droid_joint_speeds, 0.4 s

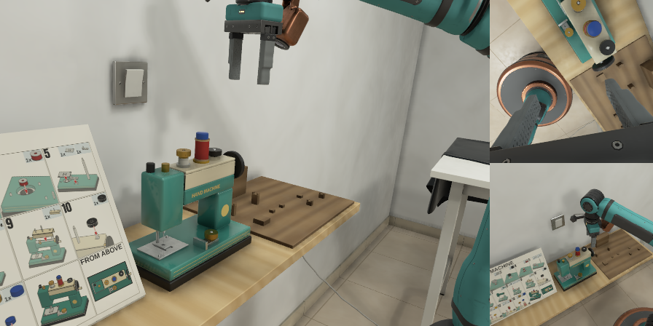R joints -33 -9 85 0 103 137, 465 261 361, 0 0 -100, 97 -25 0, 80. Base. Camera -19 846 405, 61 -75 -27, -76 -65 7

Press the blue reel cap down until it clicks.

done
